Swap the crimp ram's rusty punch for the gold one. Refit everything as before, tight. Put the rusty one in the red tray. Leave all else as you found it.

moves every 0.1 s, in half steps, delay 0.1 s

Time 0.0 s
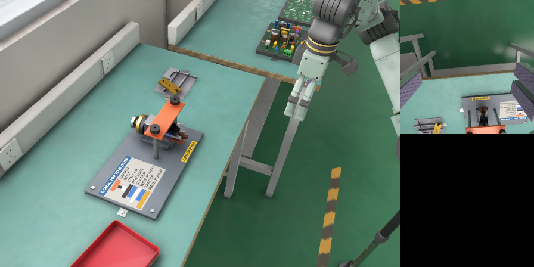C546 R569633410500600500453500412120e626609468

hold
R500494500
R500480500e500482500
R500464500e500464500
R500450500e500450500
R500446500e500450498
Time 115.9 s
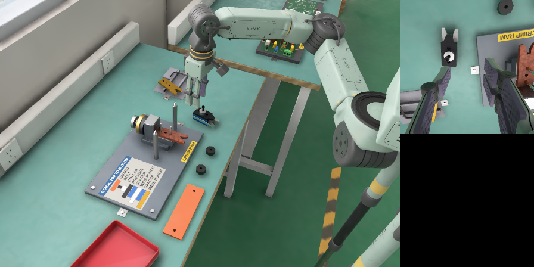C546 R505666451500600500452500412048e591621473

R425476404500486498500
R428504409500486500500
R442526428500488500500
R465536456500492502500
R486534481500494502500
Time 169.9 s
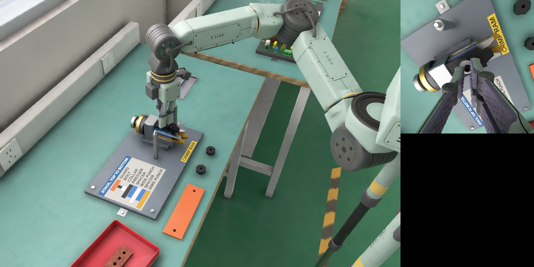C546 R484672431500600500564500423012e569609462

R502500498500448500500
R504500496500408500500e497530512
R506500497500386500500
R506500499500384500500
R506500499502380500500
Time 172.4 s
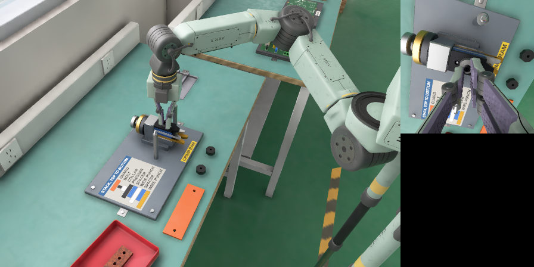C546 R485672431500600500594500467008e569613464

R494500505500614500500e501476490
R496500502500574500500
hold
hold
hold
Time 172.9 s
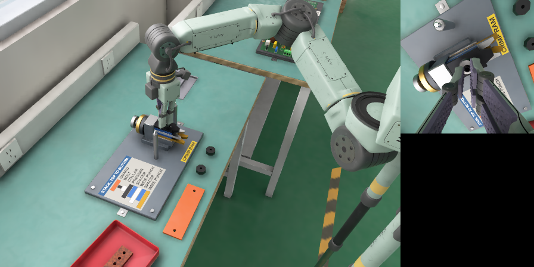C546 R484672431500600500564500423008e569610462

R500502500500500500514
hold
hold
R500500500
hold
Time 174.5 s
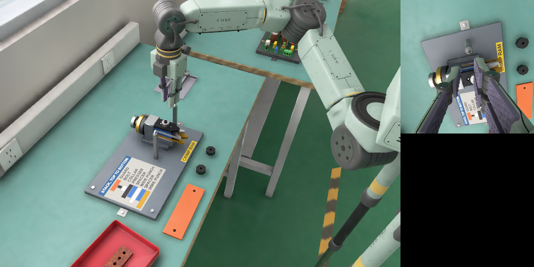C546 R489662449500600500589500454019e578612467

R532526623502414500500
R531536619502416500500
R531544619500414500500
R531548617500414500500
R531552619502414500500
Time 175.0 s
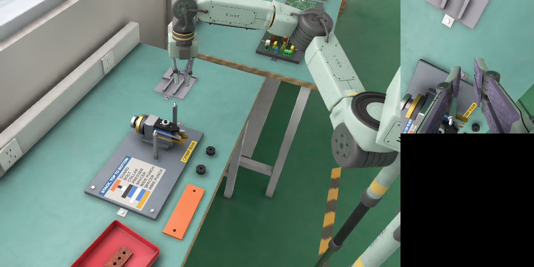C546 R497670480500600499596500528019e587623473

R531552619502414502500
R531550617502416502500
R528546610502420500500
R522538590502434500500
R515528567502450500500
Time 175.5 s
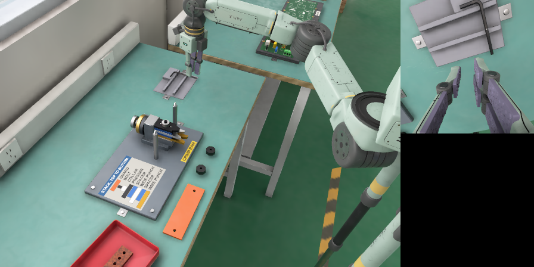C546 R505683510500600499553501585019e587632474

R508514537504472502500
R504506516
R500502502502496500500
hold
R498500500500500500500
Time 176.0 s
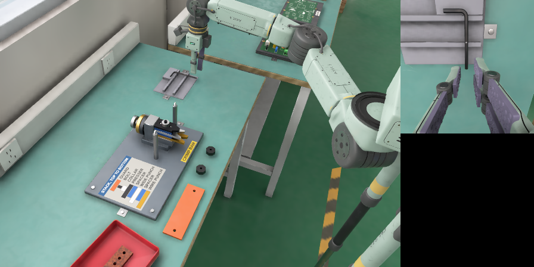C546 R507686516500600500537500593019e586633474

R500500500
R500504500
R500510498
R500522498
R500534500
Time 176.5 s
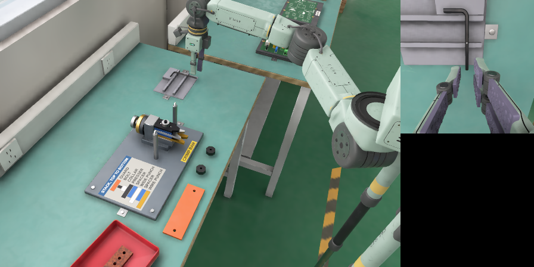C546 R507688516500600500537500593019e587634475

R500540500
R500534500
R500526500
R500518500
hold
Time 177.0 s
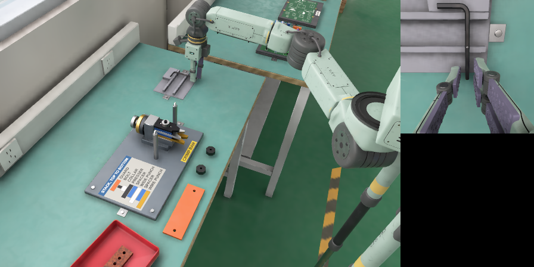C546 R507695516500600500537500593019e587637475

R500502500
R500500500500500500481
hold
hold
hold
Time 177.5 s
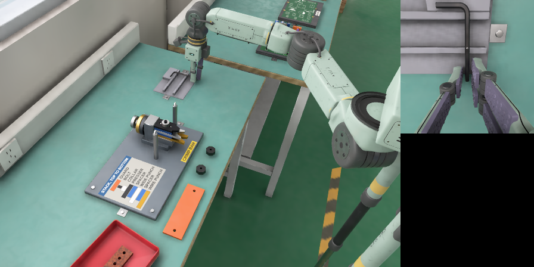C546 R507696516500600500537500593005e587638475

hold
hold
hold
hold
hold
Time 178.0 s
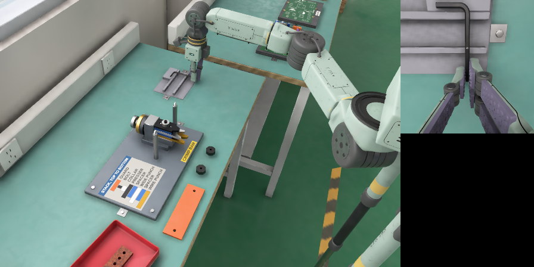C546 R507696516500600500537500593004e587638475

hold
R500492500
R500482500
R500466500
R498456498502496500500
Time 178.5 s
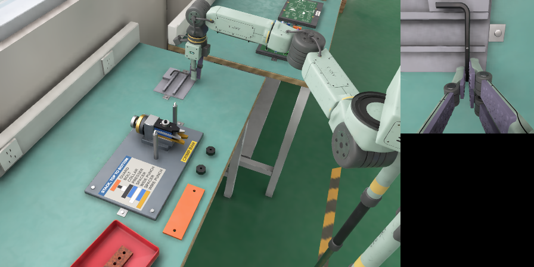C546 R507693516500600500537500593004e587636475

R495452494510484499500
R493454489520468496500
R488462481530448495500
R483466472538432496500e536470500
R478468464540422500500e549478503
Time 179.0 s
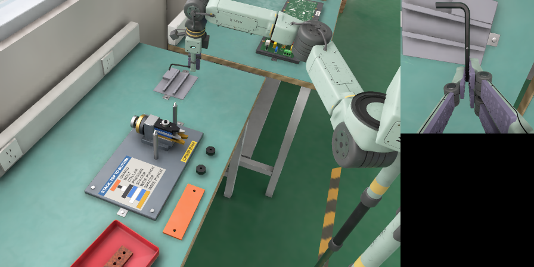C546 R504682513500598520504480598004e591628475

R476466462539420506500
R473466459535418510500
R471466453534416516500
R468464449530416521500
R468464447527416525500
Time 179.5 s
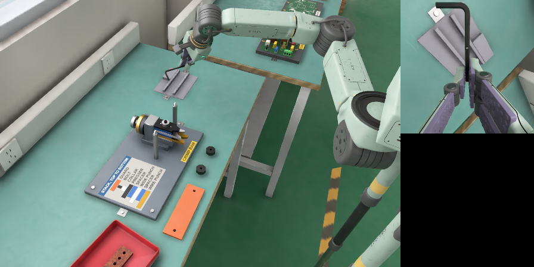C546 R497673501466586539445448566004e608626475

R466464445521418528500
R465466441515418531500
R463466436512414535500
R462464432508416539500
R460466430502420540500e502616500
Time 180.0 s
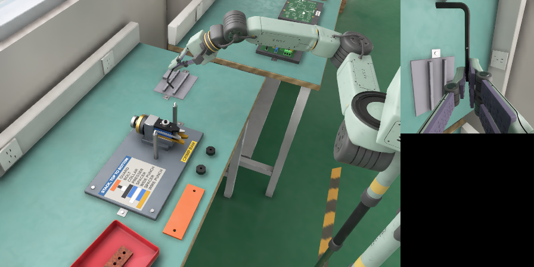C546 R488664485425566509435424509004e623641475

R458470426496420541500e468632498
R455478418488416541500
R454482410482416542500
R451492403476416541500
R449498399472418537500
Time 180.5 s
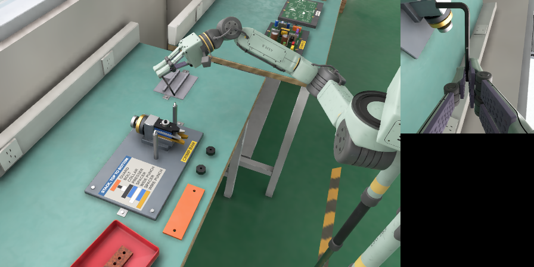C546 R477658464423534446471406482004e605671473

R449508397469422534500
R453514403469430528500
R465514423472446519500
R476512446479464512500
R489506475490482505500
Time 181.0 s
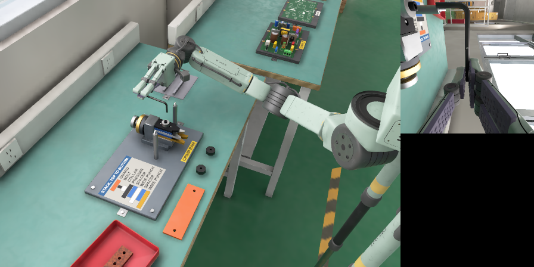C546 R467661443459501409499400499004e573680463

R495502490498494502500
R500498500
hold
R500502500
R500508500
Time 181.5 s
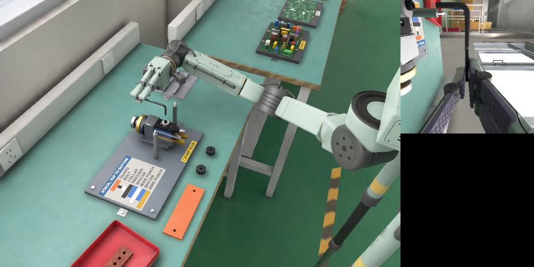C546 R467661441462500408500400500004e571680463

R500514500
R500522500
R498526500
R498526500
R500520500
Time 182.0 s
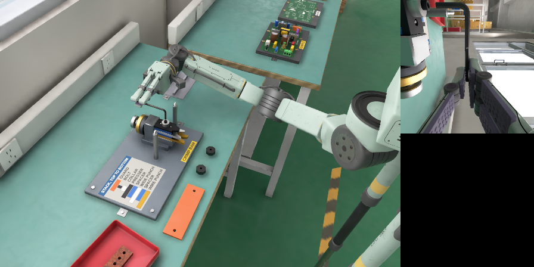C546 R466666441462500408500400500004e571682462

R500512500
R500508500
hold
hold
R505500508502512500500
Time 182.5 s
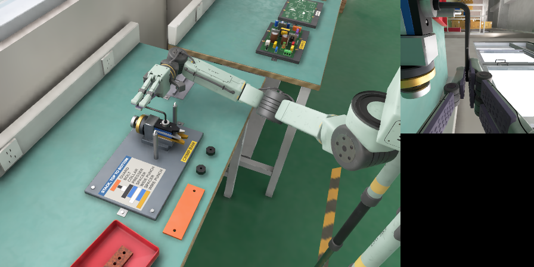C546 R467668441462500408500400500004e571683461

R510500515502524500500
R517500524500538500500e585546507
R521502528500546500500e600554499
R528502531500554500500e613560488
R534500531500558502500e616558475
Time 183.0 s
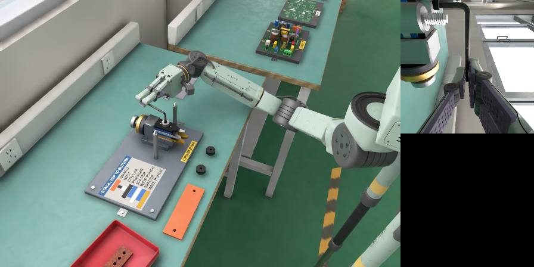C546 R471668447432501426499400500004e593694461

R539502530502562500500e619554465
R545502525502564500500e616544461
R546502519502564500500
R546500515500562500500e615494483
R543500507500550500500e585492485
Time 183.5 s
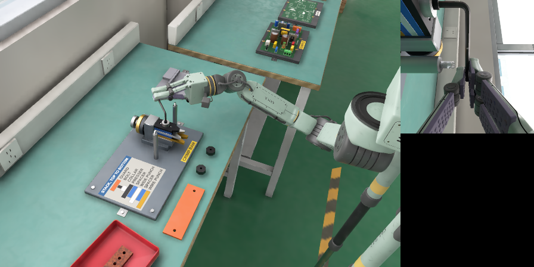C546 R481668452403500476500400500004e623703453

R538500502502540500500e539536451
R532500499500534500500e500574422
R528500497500532500500e483578413
R520500498500522500500
R512500499
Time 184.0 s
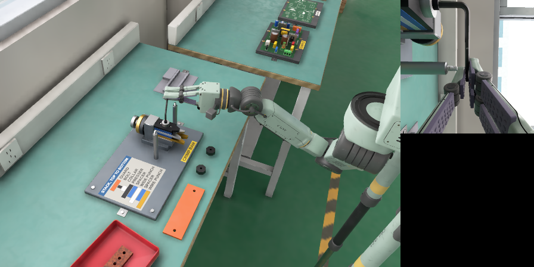C546 R488668453400500508500400499004e624718436

hold
hold
R500500500500492498500
R494500501500488498500
R494500501500488500500
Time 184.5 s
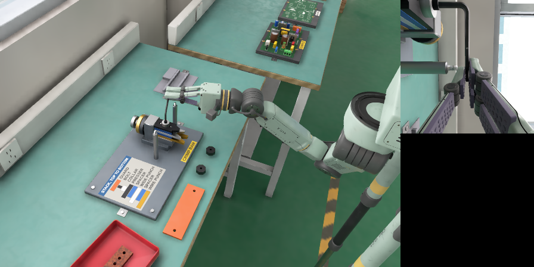C546 R488668453400500505500400499004e625715439

hold
hold
hold
R500496500
R500492500
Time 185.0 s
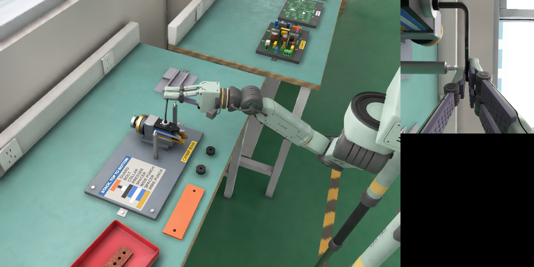C546 R487668453400500502500400499004e626713441

R500484500
R502476502498500500500
R503468506496500498500
R506464517495500492500
R510472537497498472500
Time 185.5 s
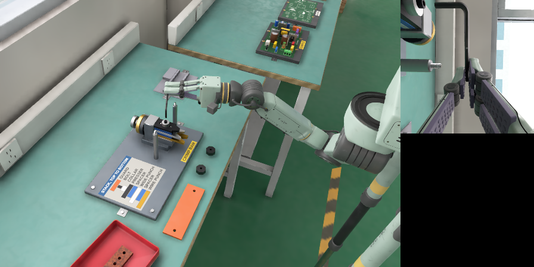C546 R488662454400503502497400500004e624709446

R515472565499498454500
R524474588499502436500e499334617
R529482601498508426500
R532500605492524424500
R532518607490540425500
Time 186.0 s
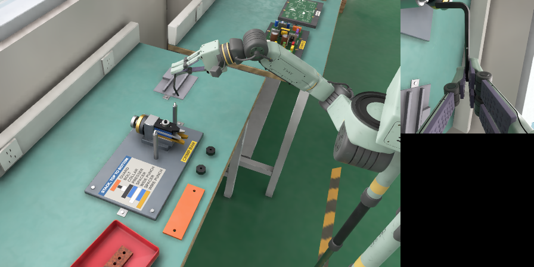C546 R494658476417555506445416505004e623670471

R531534599486554431500
R528542588483562439500
R524550576478570450500
R521552566478576460500
R521554562476580466500
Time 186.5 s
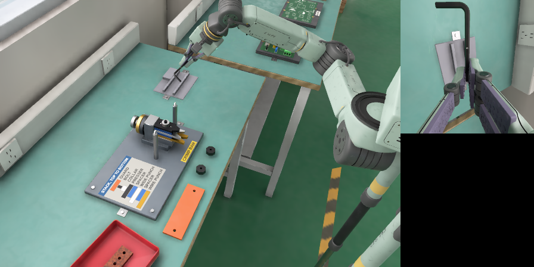C546 R500667497463589525428455554004e608643477

R520552556473582473500
R518552550472582479500
R515550547472586485500
R513546543473584491500e445518494
R512544539475584495500
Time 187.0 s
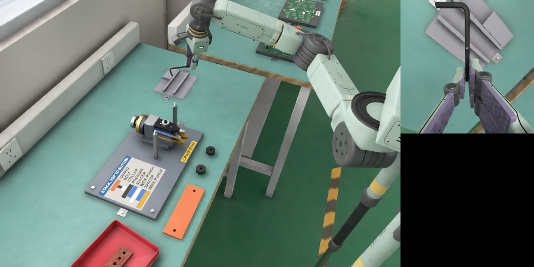C546 R505679510496599515481485597004e591641476

R512544533478580498500
R509542529482574500500
R506542521488554503500
R503544512494532503500
R500542504498514500500
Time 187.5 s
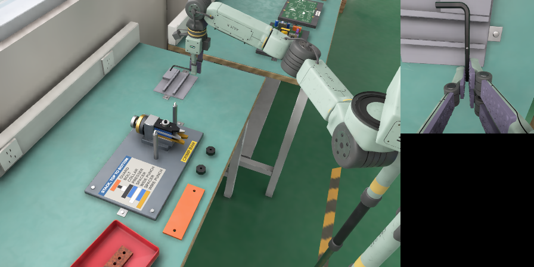C546 R507689516500600501533499594004e585645475

R500534502
R498524500
R500514500500500502500
R500506500
R502502500500500500512
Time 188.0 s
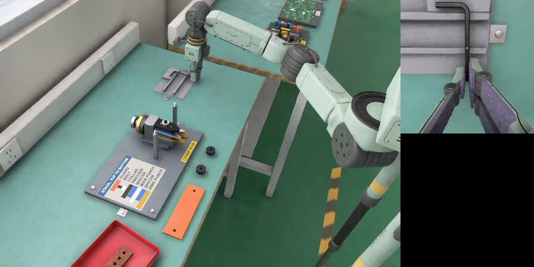C546 R507696516500600500538500593004e586649475

R500500500
hold
hold
hold
hold
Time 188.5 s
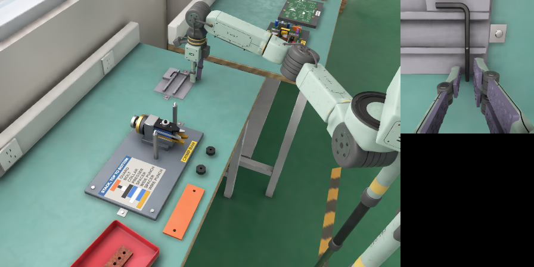C546 R507696516500600500537500593018e586649475

R500490500
R500480498
R500462496
R499450488500496500500
R498444462500488500500e514460502
R497444432500478500540e527446505
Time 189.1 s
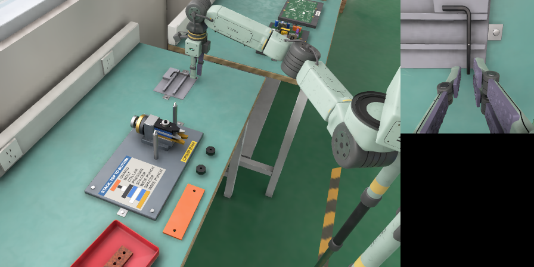C546 R506688515500600500536500593018e587644475

R497450400500470500540e535442504
R495452378498462500540e534440500
R496458370498460498540e524442495
R494456370498460498540
R494456368498460500534e505450491
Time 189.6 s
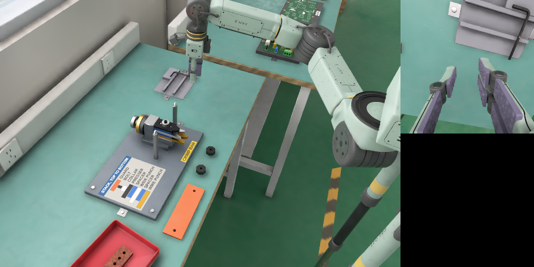C546 R505675487500600501507499600041e594629475

R493454364498458500500e497446488
R495456366498458500500e487452487
R494460368496460498500e475470489
R494468368496460498500e465482490
R494480368498460500500
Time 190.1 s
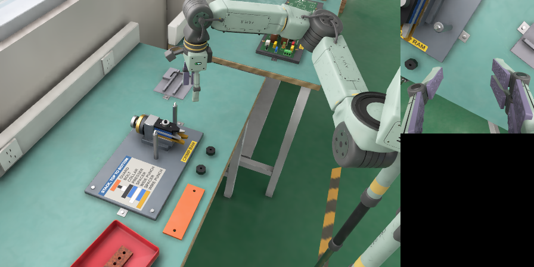C546 R504665457500600501475499597070e592620473

R493496366498460500500
R493510364498458500500
R493524366498458500500
R493534366498460500500
R494542368498460498500
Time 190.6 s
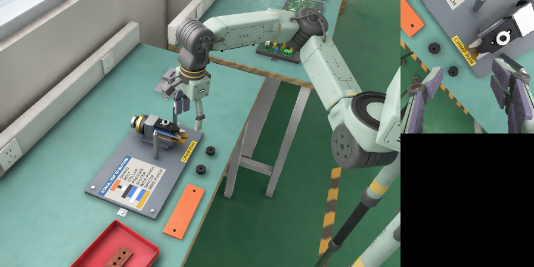C546 R502666420500600501439499580070e575619468

R494550368500458498500
R495554376500460500500
R495558378498460500500
R495560382498462500500
R494558390498464500500
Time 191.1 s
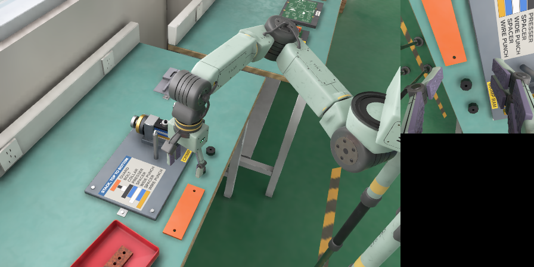C546 R501679387501600501415500553070e552623458

R497544416498472502500
R498528446498482502500
R497512476498492500500
hold
hold
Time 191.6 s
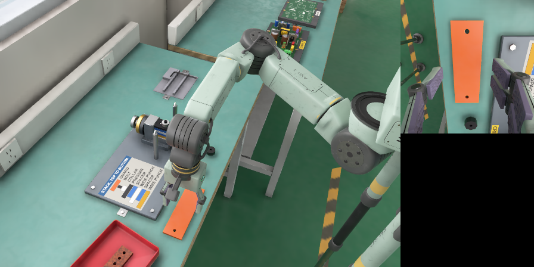C546 R500688371500600500407500537070e543626451

hold
R500510502
R500524500e498520504
R502540500
R502544500
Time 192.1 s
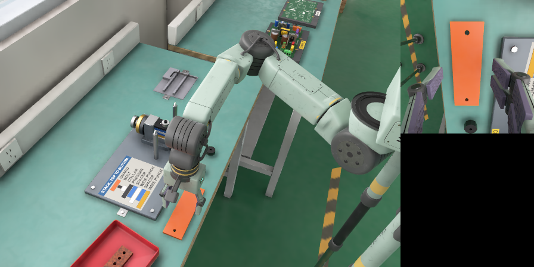C546 R500691372500600500407500537070e543629451

R500536500
R500522500
R500510500500500502500
hold
hold
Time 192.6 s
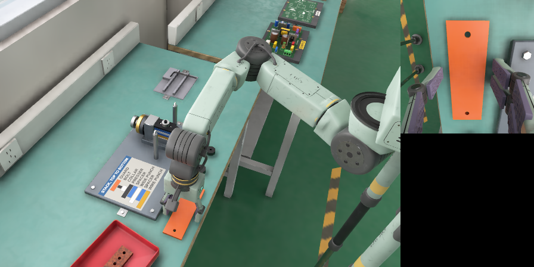C546 R500698372500600500407500537070e542632451

R500498500500500500474
hold
R500500500
hold
hold
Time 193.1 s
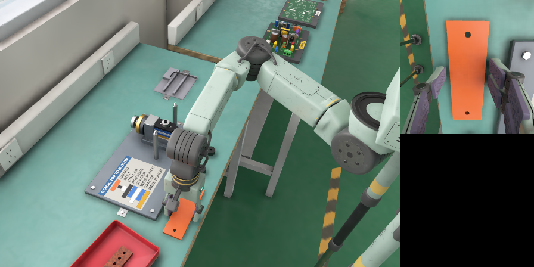C546 R500697372500600500407500537054e542632451

hold
hold
R500500500500500500492
hold
hold
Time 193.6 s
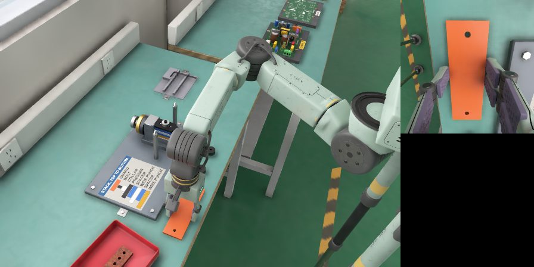C546 R500697372500600500407500537051e542632451

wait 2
R500494500
R500484500
R500472500
R500460502
R498452504
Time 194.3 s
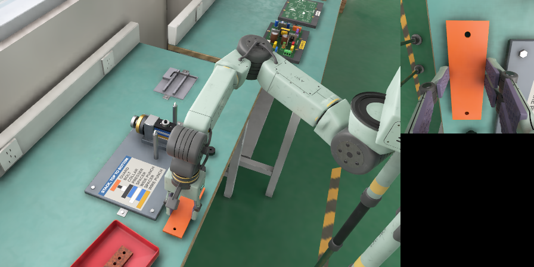C546 R500693372500600500407500537051e543629451

R497448510
R489442531
R484438556
R477432581
R474432593
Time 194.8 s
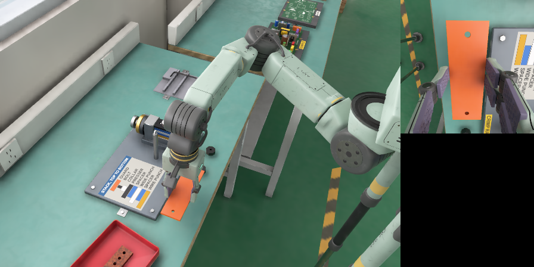C546 R498679380500600500407500537051e550623456

R471430604
R470434608
R468448614
R467464620
R468482616
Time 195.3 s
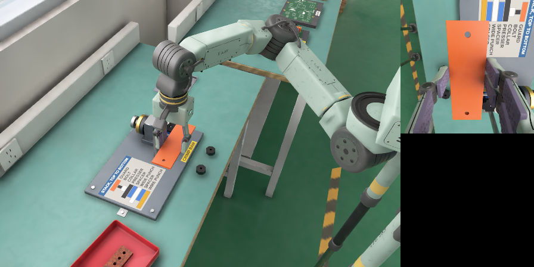C546 R491664404500600499407500537051e560620461

R469492606e527484509
R475496583e521478504
R484496556e512482501
R493498527e504496502
hold
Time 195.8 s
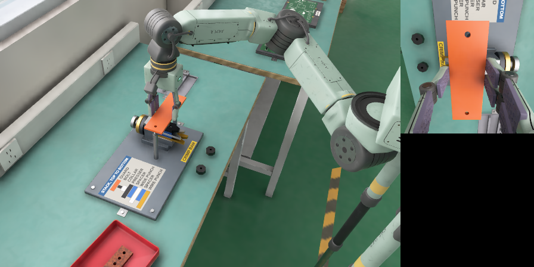C546 R484661429500600500407500537051e566617464

hold
hold
hold
R498506500
R498512500
